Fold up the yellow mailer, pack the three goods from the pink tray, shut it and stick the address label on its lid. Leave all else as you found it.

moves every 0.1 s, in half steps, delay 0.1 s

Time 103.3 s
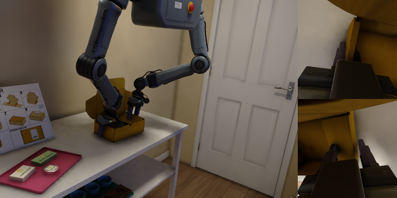C514 R491634631484599500562510578052e578540611 L452646592469592525563500578013e453540510

R485528509533504514500
R484528513530504521500
R487526515525502526496
R497520517517502515500
R510514519510502500500
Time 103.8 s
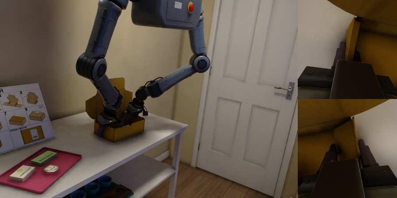C514 R487641634468591526564500577052e578540621 L451646592469592525563500578013e453540510

R512512518507504497500
R514512518507504495496
R511508514
R508504511502502498496
hold
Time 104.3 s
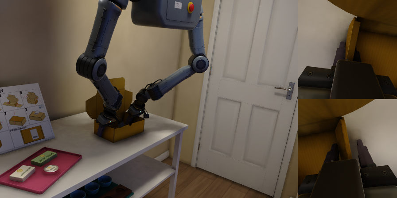C514 R489644637471590531565495576042e577541621 L452646592469592525563500577013e453540510

R505500507502502498496
hold
R503500507502500500496
hold
R506500509502502498496
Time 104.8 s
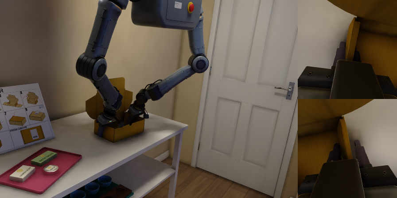C514 R489644637471590531565495576035e576541620 L452646592469592525563500577013e453540510

hold
R506500509502500500496
hold
R506500509502502498496
hold
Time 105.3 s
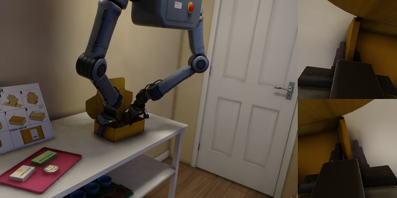C514 R489644637471590531565495576026e576541620 L452646592469592526563500577013e453540510

R506500509502500500496
hold
R505500507502502500496
hold
R505500507502502498496
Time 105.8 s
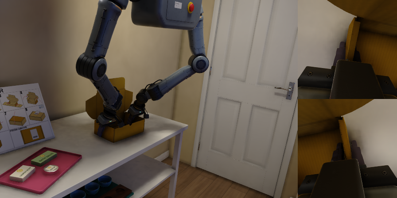C514 R489644637471590531565495576021e577541620 L452646592469592526563500577013e453540510

hold
R503500506504500497496
hold
hold
R503502506502502500496
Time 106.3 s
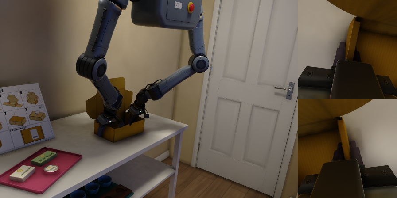C514 R489644638471590531565495576017e577541621 L452646592469592525563500577013e453540510

R503510504
R503516504
R502520502
R502526502
R502526502504500497496
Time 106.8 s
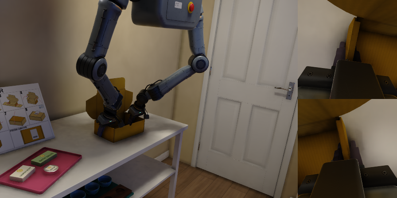C514 R490645638471591531565496575016e576541620 L452646592469592525563500577014e453540510

R502524502504500497509 L497510494503500506510
R500528500 L497506496503500506508
R500532500 L499502496503500506521
L502498498
L502496498
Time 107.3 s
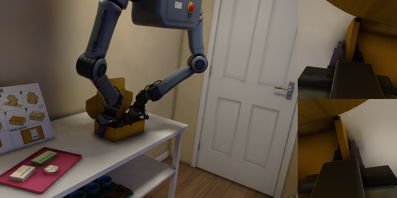C514 R490646638473591530566494575016e575541620 L452646592468591526563500577024e453540510

hold
L500500498
hold
hold
hold
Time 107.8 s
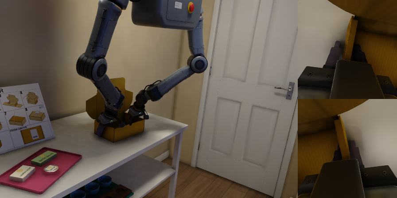C514 R490646638473592530565494575016e575541620 L452645592467591526563501577034e453540510

hold
R496510501500496510518 L513458485493500493500e483488475
R496498499496494513500 L526418475487500484500e475478446
R496496501498496511500 L526406467484502481500e488478435
L525414463482504479500e510484435
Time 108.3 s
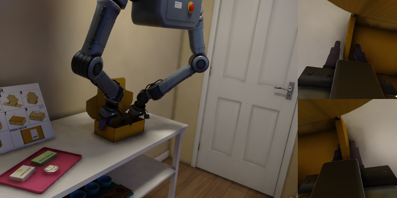C514 R489645638469591526564500577015e577540621 L457631588476595519564501577034e450537500

L513436451479508477500
L496460438477514478503
L482476418480514479500
R503496495500500500500 L472486406483510483508
R513460485495500493500 L462498397488506488500
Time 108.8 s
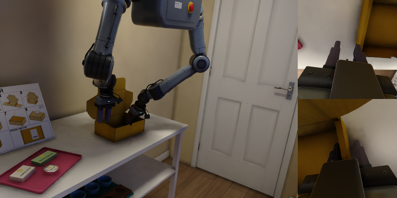C514 R489645638468591527564500577034e578540622 L456620571495600504571501570037e464535487

R525422479487498486500 L459508402495500495507
R531410480487492486503 L456512405498496498500e510470453
R530418486488484488507 L452512405498496500506
R525444501491476496500 L452514407498494500500
R521470514496466503514 L454514407500494500506
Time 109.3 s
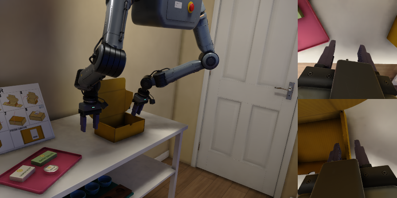C514 R496625634475596515557502582035e590535623 L444622544499600500571501571055e475528474

R521482523500458508500 L456514407500496500500
R519484525498452513507 L454512405500496500507
R519486527498450513500 L454512409500494500500
R521486527498450511507 L454514409500494500505
R521484527498450511500 L454514407500496500500
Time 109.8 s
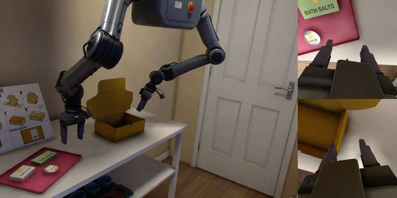C514 R502620640463593501517506598061e601528633 L431625518499600500567500574073e472519463

R521484527498450511507 L454512407500496500507
R524486528498450513500 L454512407498494500500
R524486528498450513507 L457512412
R523486526498452511500 L475508446500498500500
R523486526498452511507
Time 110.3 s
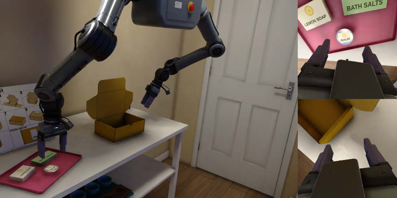C514 R508616648458589480468506595076e604519650 L419629493499600499564501577080e467512457

R526486528498450511500
R528484527498450513507 L500500502
R525484526498450513500
R525486524498454511500
R514492518499472506500
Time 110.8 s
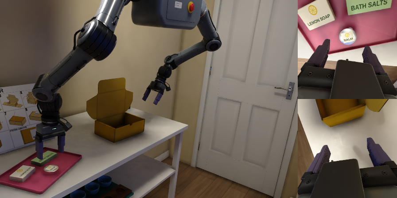C514 R516611656463583458425500566090e600511667 L419629493499600500564501577080e467511457

hold
hold
hold
R500500500 L500532500
L502562500
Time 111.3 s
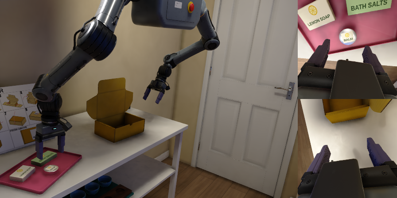C514 R517611656465583457422500563090e599510667 L419630492499600500564501577080e467511457

L504568501
L500560500
L498546498
L500534500
L502518500
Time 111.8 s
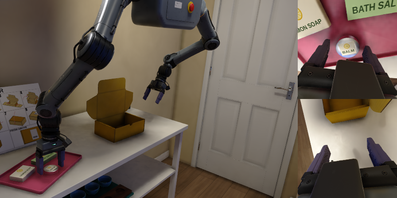C514 R517611656465583457423500563090e599510667 L419647492500600500564501577080e465521466

hold
R500500500
L500500500500500500460
L500500500500500500460
L500500500500500500460
L500500500500500500460
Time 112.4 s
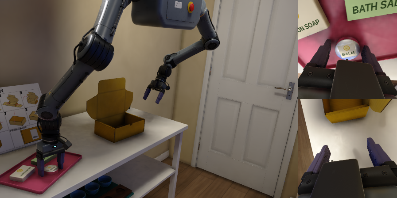C514 R517611656464583457423500563090e599510667 L419647492499600500564501577068e465521467

L500500500500500500460
L500500500500500500490
L500494500500500500490
L500464502500500500490
L501436506
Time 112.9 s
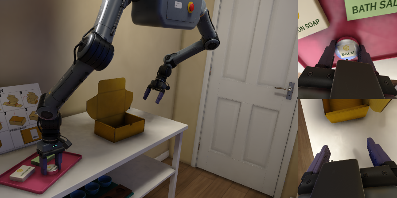C514 R517611656465583457423500563090e599510667 L419644493499600500564501577054e465519464

L513434528500502500500
L528444560
L540462584500504500500
L544476595500506500500e512514512
L545480599
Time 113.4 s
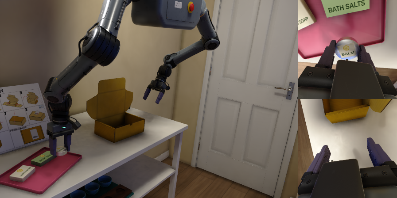C514 R517611656464583457423500563090e599510667 L426631507499600500566501575054e470516461

L545480597500504500500
L547482597500506500500
L545482599500506500500
L545480597500504500500
L545480597502504500500
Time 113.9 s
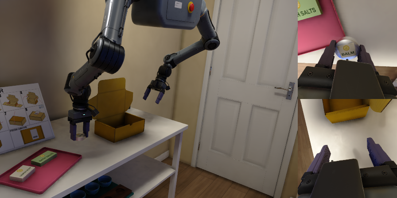C514 R517611656464583457423500563090e599510667 L440625537499600499569501572054e474525470

L545480597502506500500
L545480597500506500500
L547482597500504500500
L549484597500504500500
L550488594
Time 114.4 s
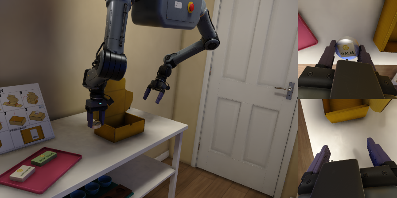C514 R517611656465583457423500563090e599510667 L452620562499600500572501569053e475532481

L554492594500498500500
L560500590502494498500
L565504587502492498500
L567506585500490500500
L567508585500490500500
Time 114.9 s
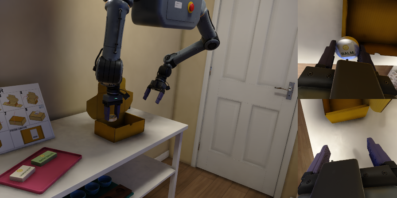C514 R517611656465583457423500563090e599510667 L470620589499600499568501573053e471541503

L565508587502490500500
L562508580502490500500
L538504548
L513500514
hold
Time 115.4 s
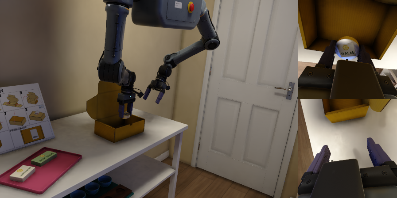C514 R517611657465583457423500563090e599510667 L482621606499600500563501577053e471543519

hold
L498528500
L498556498498498500500e488500523
L498568498
L498570502
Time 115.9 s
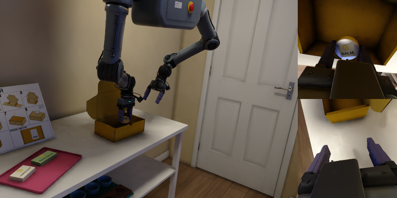C514 R517611656465583457423500563090e599510667 L482630605499600499563501578053e470543521

L502570502
L500564500
L500546500
L500530498500500500513
hold
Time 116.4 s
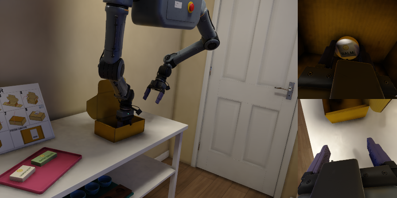C514 R517611656464583457423500563090e599510667 L482646605499600499563501578053e470543530

L500506500
L500506500502500500500
hold
hold
hold
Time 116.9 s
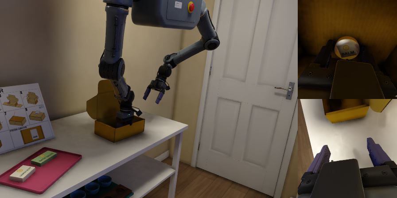C514 R517611656464583457423500563090e599510667 L482647605499600500563501578066e470543531

hold
L500456500
L500410498
L497396494
L492404487500502500500
L473430462500506500500
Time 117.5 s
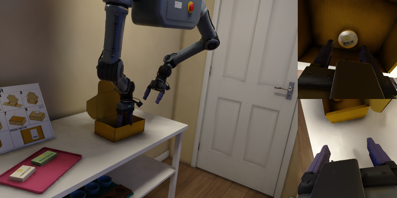C514 R517611656465583456423500563090e599510667 L482629605499600500563500578066e470543519

L453460434498508500500
L442480417498508500500
L439490414500510500500
L439492414500510500500e502480424
L439492416498510500500e507478431
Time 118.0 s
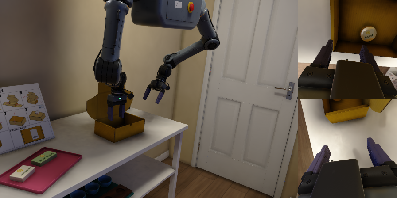C514 R517611656464583457423500563090e599510667 L468620585499600500569500572066e471539497

L439496416498514500500e513476439
L441500415500516500500e514476442
L439504414500518500500
L439506414500522500500
L441508415500524500500
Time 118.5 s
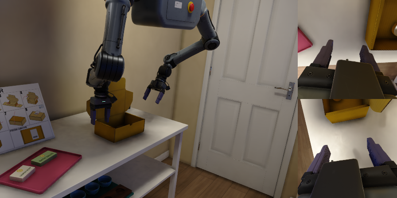C514 R517611656464583457423500563090e599510667 L452619564499600500578500563066e474534484

L441510415498524500503
L441512415498524500500e457466453
L441510415500524500500
L441510413500524500500
L443510413500524500500
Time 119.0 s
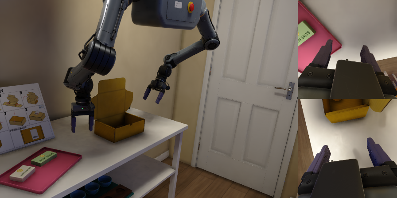C514 R517611656464583457423500563090e599510667 L436622540499600500590501543069e465525471

L443510415500524500500
L441510415500524500500
L441510415500524500500
L441508413500524500503
L441508415500524500500
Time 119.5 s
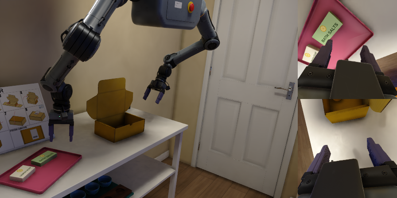C514 R517611656464583457423500563090e599510667 L420625516499600500598500520069e454513461

L441510415500524500500
L443510415500524500500
L443510415500524502504
L441510415500524502500
L446508421500522500500
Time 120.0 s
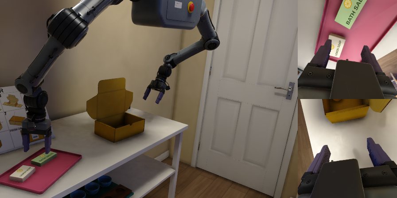C514 R517611656464583457423500563090e599510667 L403628492499600501600501496073e444504458

L466504451500512500500
L489502486498504500500
hold
hold
L501530504
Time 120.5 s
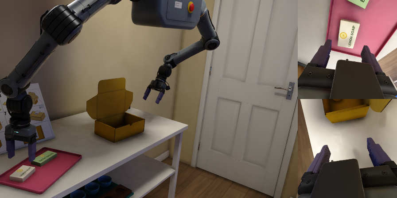C514 R517611656465583457423500563090e599510667 L396629481499600500599501485073e440503459

L501560508
L502568512
L499560504
L498548500
L500534500
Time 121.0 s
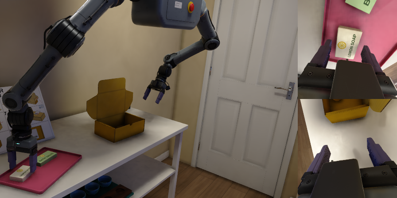C514 R517611656464583457423500563090e599510667 L396644482499600500599501486073e440516470

L500518500
hold
hold
L500500500500500500460
L500500500500500500460
L500500500500500500460
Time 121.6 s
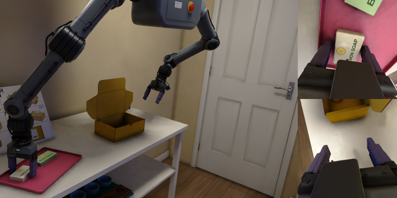C514 R517611656465583457423500563090e599510667 L396647482499600500599501486073e440517472

hold
L500500500500500500460
L500500500500500500460
L500494500500500500490
L500464500500498500490
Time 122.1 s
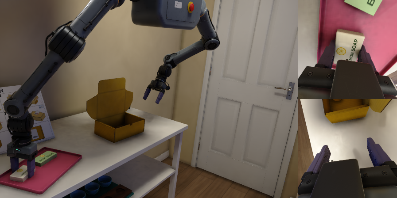C514 R517611656464583457423500563090e599510667 L396647482499600500599501486054e440517472

L503434504500498500490
L519432527500492500500
L539448556502484500500
L553466577502478500500
L559478587500476500500
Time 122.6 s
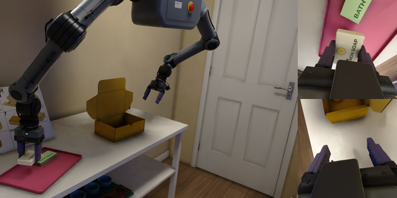C514 R517611656465583457423500563090e599510667 L402632491499600500600501495054e443508461

L560484590500476500500
L560486590500474500500
L559486588500474500500
L561484588502476498500
L562484590502476498500e543542524
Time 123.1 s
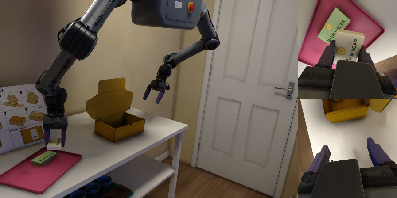C514 R517611656465583457423500563090e599510667 L420627518499600500598501522054e454515463

L560484590500474500500
L560484590500474500500
L559484588500476500500
L559484588500476500500
L562484590500474500500
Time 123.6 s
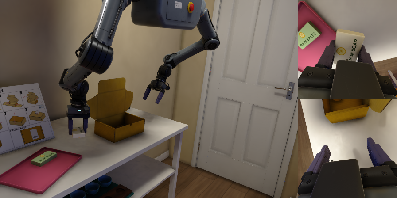C514 R517611656465583457423500563090e599510667 L435623540499600500590501543054e464525471

L561484588500474500500
L559484588500476500500
L558486591500476500500
L560488590502478500500
L558492591502482500500
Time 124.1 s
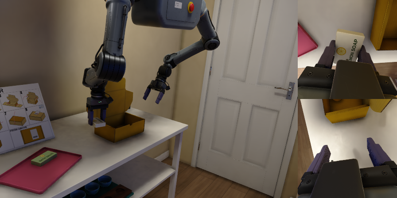C514 R517611656465583457423500563090e599511667 L452619566499600500577501563054e474535485

L554498592500486500500
L551502596500488500500
L551504598500492500500
L551504596500494500500
L551504596502492500500
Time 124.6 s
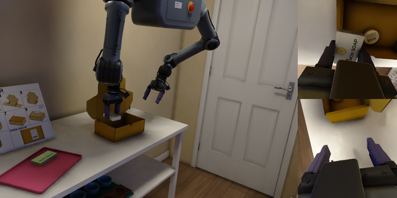C514 R517611656464583457423500563090e599510667 L467619592499600499569501572054e471541503

L551504596502492500500
L551506596500494500500
L549506597500494500500
L545504589502492500500
L528500554
